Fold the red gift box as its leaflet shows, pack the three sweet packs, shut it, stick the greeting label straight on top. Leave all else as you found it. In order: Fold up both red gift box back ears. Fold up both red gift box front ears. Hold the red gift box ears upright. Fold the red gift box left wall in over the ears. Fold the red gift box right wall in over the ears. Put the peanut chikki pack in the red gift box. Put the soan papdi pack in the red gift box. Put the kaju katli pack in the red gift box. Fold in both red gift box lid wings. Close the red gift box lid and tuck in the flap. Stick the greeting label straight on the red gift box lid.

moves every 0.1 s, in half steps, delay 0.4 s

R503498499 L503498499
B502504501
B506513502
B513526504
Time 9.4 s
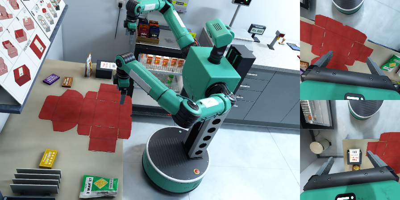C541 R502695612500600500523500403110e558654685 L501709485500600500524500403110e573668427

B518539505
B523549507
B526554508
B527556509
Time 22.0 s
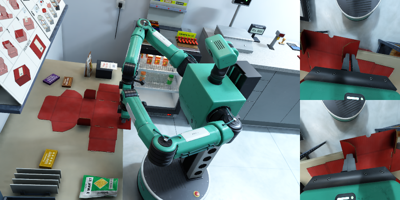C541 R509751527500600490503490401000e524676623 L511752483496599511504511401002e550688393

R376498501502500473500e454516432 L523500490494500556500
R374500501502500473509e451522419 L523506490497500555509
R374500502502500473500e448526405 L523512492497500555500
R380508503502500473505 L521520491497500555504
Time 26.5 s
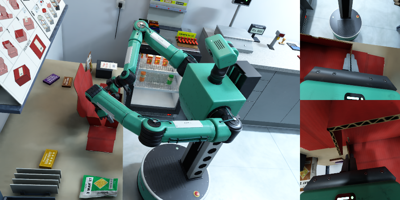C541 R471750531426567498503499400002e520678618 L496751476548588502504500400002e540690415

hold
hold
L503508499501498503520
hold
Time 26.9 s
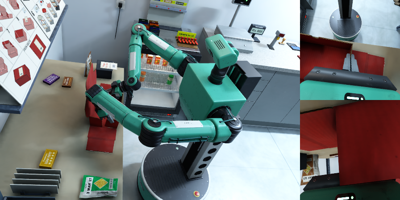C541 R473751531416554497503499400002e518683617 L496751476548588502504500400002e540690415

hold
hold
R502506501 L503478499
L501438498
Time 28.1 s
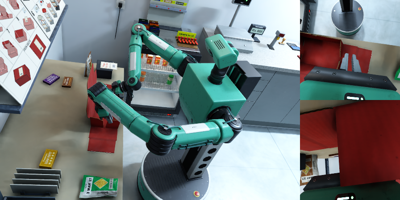C541 R474751530415553495505499400002e518683617 L494736460531595510506509401012e547681400

R500508506490502504500 L488586428516496519500e546560450
L493576480509498510500
L497552512
L500524515
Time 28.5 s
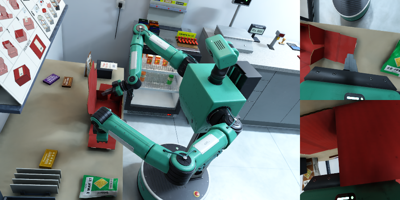C541 R474751531416553491504489401002e521685622 L490742433505597526505525403000e565685374

hold
hold
hold
hold
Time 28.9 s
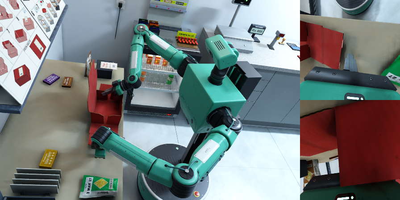C541 R474751532416553489504486401002e522686624 L488757428499595531504531405000e570695367

hold
L501498503
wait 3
L501508524519500501500
R499506502502502505500 L501508546538502503500
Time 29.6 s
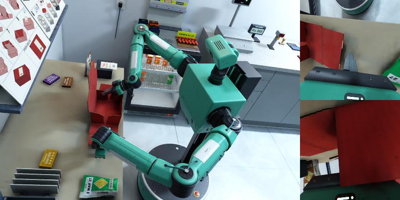C541 R474751532416553489504486401002e522686624 L488757428499595531504531405000e570695367

R499506497508502506500 L502478548546502504500
R500506496517500507500 L499440545546500504518
R499506493519500508500e473490461 L500432554544500503500
R498506495517500507500 L498452562542500502540
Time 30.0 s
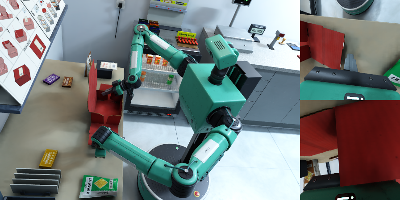C541 R474751532416553489504486401002e522686624 L488757431499594535504535407000e570697367

R499506497 L498478573534500501500
L499502582525500502516e478534521
L499514599e468522530
L497516602e458512539
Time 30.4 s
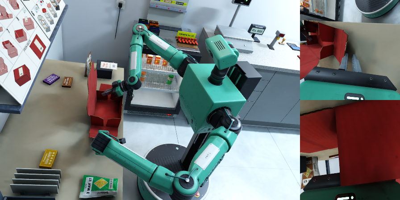C541 R474751531416554494505495400002e520684619 L488749440497578563503563423018e573705365

L499502582496500498500e459498537
L500486552492500499500e470482527
L499478539485500500500e470462525
L499478540478500500500
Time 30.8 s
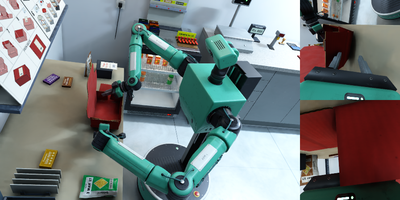C541 R474751530416554496505499400002e518682617 L487748457497564576502577436055e570711369

L499486545472500499500
R498506499506500507500 L501496546464500498493
L502514533453500498500
L501526518444500499495
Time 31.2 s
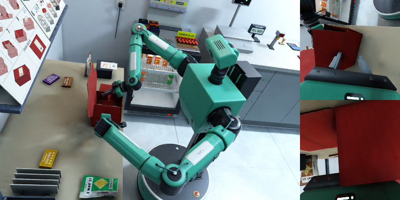C541 R474751530416554495504498400002e518683618 L487747470498569573503573431054e563707375

L500536506441500502500
L496540498442498504500
L491556496445496508500
L486574498451496510500e466472579
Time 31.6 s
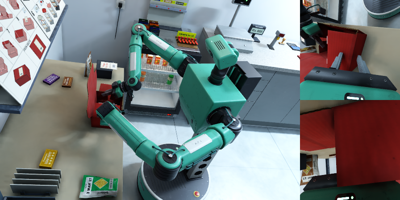C541 R474751530416554497504500400002e518683617 L487746477498585553503553415047e555694384

L482584497463498511500e472494562
L483548495479500513496
L494522489492500510500
L501506483496500505486
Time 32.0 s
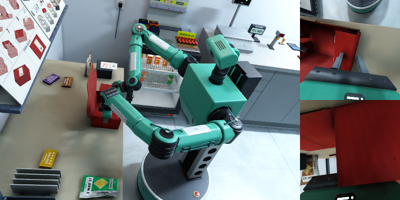C541 R474751530416554497503499400002e518683616 L486749478494598518503518402042e548681398

L502498479
L501496481500500500490
L501494487500500500485
hold
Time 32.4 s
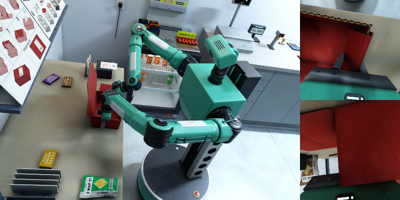C541 R474751530416554496504499400002e518683617 L483762478487599501503501400038e544681407

hold
L502498496499500502500
L498502495498500514500
L496508494498500527497
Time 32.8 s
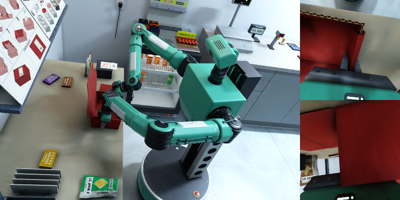C541 R474751530416554495505499400002e518683617 L483762475486599500503501400011e545681405

L493516495498500536500
L493528495498500536500
L497528497499500523500
L503526497500500511500
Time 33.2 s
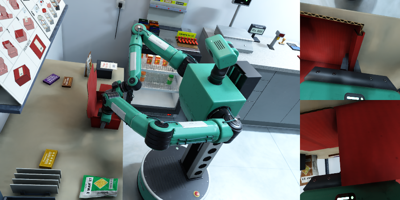C541 R474751530416553495505499400002e518683617 L483762475483598499503500400010e545680404

hold
hold
L503534497
L503538497
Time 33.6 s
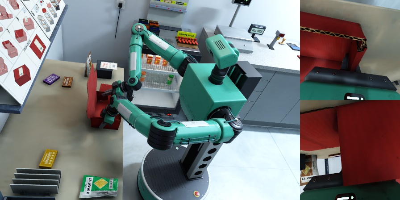C541 R474751530416553495505499400002e518683617 L481763475464593499503500400009e547677402

L503540497
hold
hold
hold
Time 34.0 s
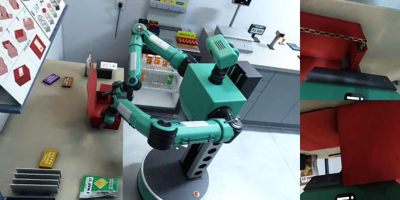C541 R474751530416553495505499400002e518683617 L481763475463593499504500400009e547677402

hold
hold
hold
hold
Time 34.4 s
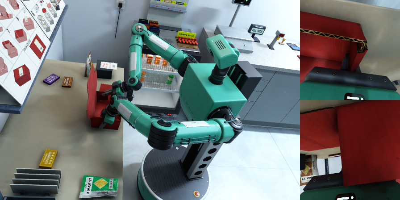C541 R474751530416553495505499400002e518683617 L481763475463593499504500400009e547678403

hold
hold
hold
hold
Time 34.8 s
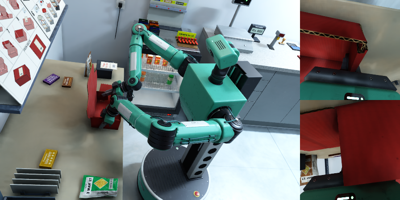C541 R474751530415553495505499400002e518683617 L481763475463593498504500400009e547678403

hold
hold
hold
hold
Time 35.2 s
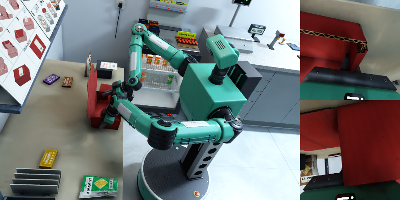C541 R474751530415553495505499400002e518683617 L481763475463593498504500400009e547678403

L501500498500500500500
hold
L498500499
hold
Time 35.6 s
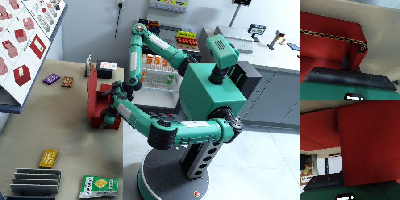C541 R474751530415553495505499400002e518683617 L481763475463593498504500400009e547678403

L503498499500500500500
hold
hold
hold
hold
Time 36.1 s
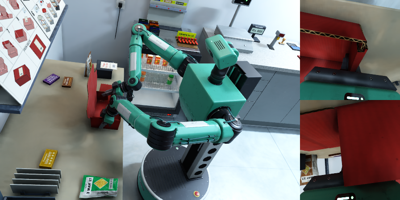C541 R474751530415553495505499400002e518683617 L481763475465593499503500400009e547678403

hold
hold
hold
hold
L503498499500500500503
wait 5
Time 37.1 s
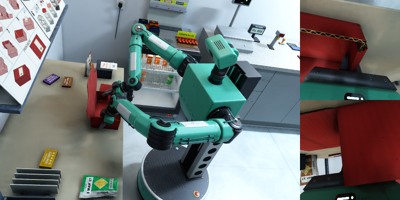C541 R474751530415553495505499400002e518683617 L481763475465594499503500400012e547677403

L499516497499500517500
L502528496500500526503
L508532497
L510536497499500508495
L506542496
L506548496499500508500
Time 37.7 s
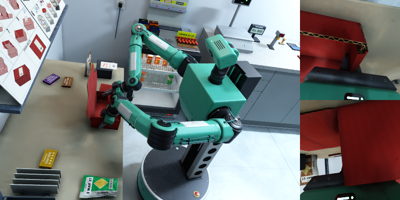C541 R474751530415553495506499400002e518683617 L480762475458591499504500400013e547677402

L506556496
L504562495
L504564495
hold
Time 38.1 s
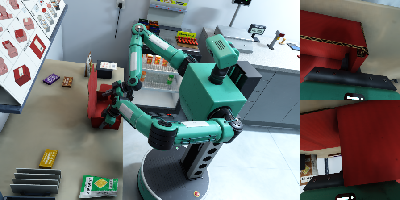C541 R474751530415553494506499400002e518683617 L480763475458591499504501400011e547677402

R498502499500500500500 L498502499500500500500
hold
hold
hold
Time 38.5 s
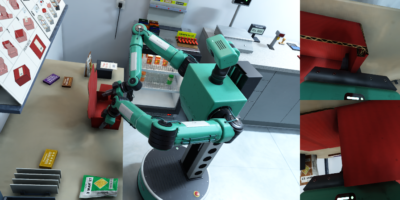C541 R474751530415553495506499400002e518683617 L481763475459591499504500400010e547677402

hold
L503508499500500506503
L503510499
L503510499500500504497
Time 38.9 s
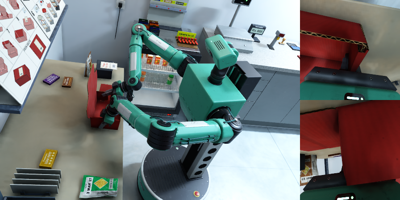C541 R474752530415553494506499400002e518683617 L480763475462593499504501400011e547677402

hold
hold
hold
hold
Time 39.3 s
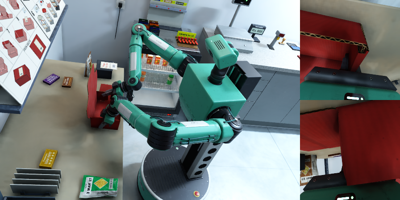C541 R474752530415553494506499400002e518683617 L480763475461592499504501400011e547677402

L502516501
L502522501
L502528501
L502532501
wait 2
R499502497500500500520
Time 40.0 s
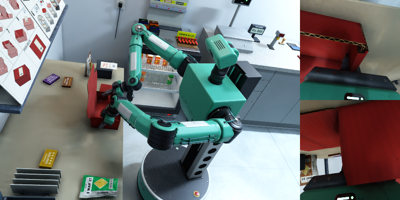C541 R474752530415553494506499400002e518683617 L480763475461592499504501400009e547677402

hold
hold
hold
R500480500502502496500 L502524501
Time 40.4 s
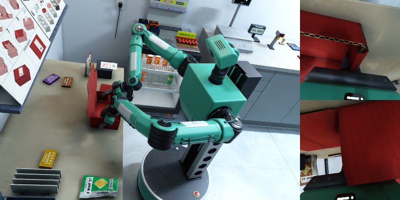C541 R474752530415553494506499400002e518683617 L480763475461592499504501400009e547677402

R500442500503504488500 L502510501
R511420526501504472494 L502504501
R538432572496502446500
R561454609489498431495 L502502501502500505500
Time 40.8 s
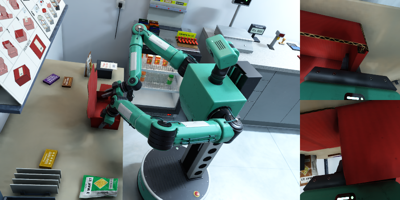C541 R474751530416554494506499400022e518683617 L480763475461592499504501400009e547677402

R570474624485496425500 L502502501505500504500
R563498627483492426496 L503502499511500505500
R543522628479490431500 L501502498516500504500
R527550624477488439495 L500502496518498503500
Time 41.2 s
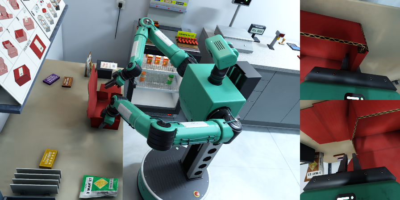C541 R479738539433574495504496400011e528676628 L480763475461592499504501400009e547677402

R517574613480488449500 L501502498516500504500
R510580575485492462500 L501502498511500505500
R508574523493496480500 L501502498
R505550489
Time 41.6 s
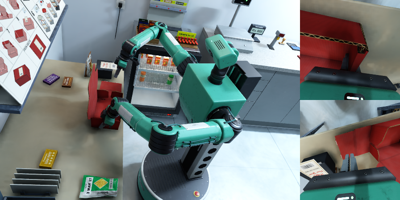C541 R490739566478595479504479402000e555688651 L480763475460592506504508400009e548678399

R503522488
R503504497
hold
hold
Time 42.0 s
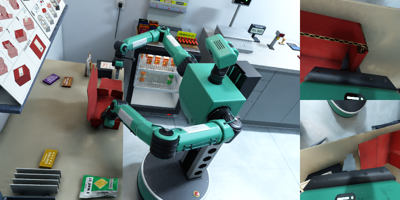C541 R492755577501595469504469405000e563696655 L480763475460591512504514401009e550681395

R507498477481502499500
R514494456462504497500 L501502498498500504500
R513474451453504498500 L500504500492500503500
R507450455455502499518 L500504500484500502500
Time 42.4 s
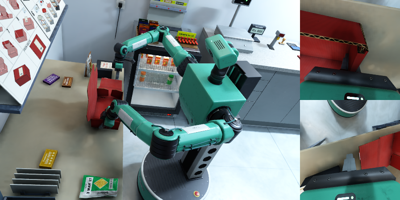C541 R492756577501595469504469405000e562696655 L480762475460591512504514401009e550681395

R504444448455500499500 L501504503481500503500
R500458437457500500534 L501502503483500504500
R491480427466500499500
R483500415478500500516 L500502500
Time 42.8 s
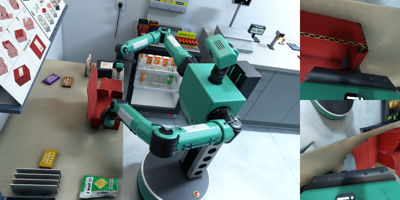C541 R494753569501584447502447416000e566698657 L480763474461592508504510401009e549680396

R479512398489500500500
R479514394
R478500417502502501500 L500502500500500504500
R477484445508502501500
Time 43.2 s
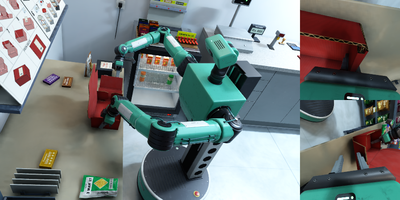C541 R492746556502567426501426433053e565698656 L480763475461592499503500400009e547677401

R482478460516500502500
R490480457523500503500
R496488451530500501500e442446446
R503496451536500502493
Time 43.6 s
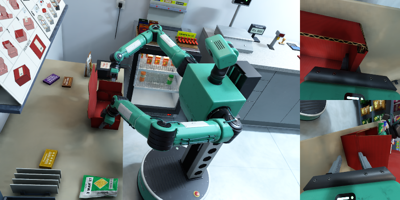C541 R487748537502566425501425434055e549693648 L480763474461592499504500400009e547677402

R504514465547500502500e436446429
R502526484555500503496e439452423
R499534497558502506500e443452418
R495538502559504509500e442466414
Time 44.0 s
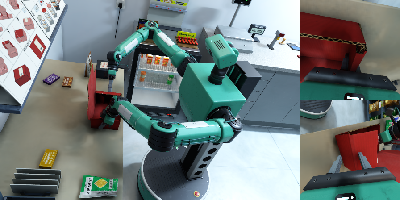C541 R485745529502578437502437422052e539685640 L480763474461592500504501400009e548678401

R492550503554504511500e445478413
R488558504548502515500e449494419
R486548503532502517500e463512444
R488540504518502514496e475520466
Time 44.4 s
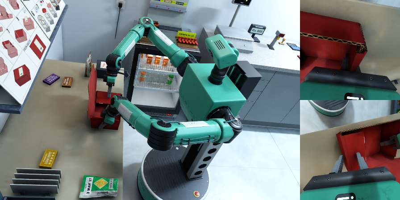C541 R485749526498595470503470405042e527674626 L480763474461592499504500400009e547677402

R493524508507500509500
R497508514502500505485
R499498517
R501498518
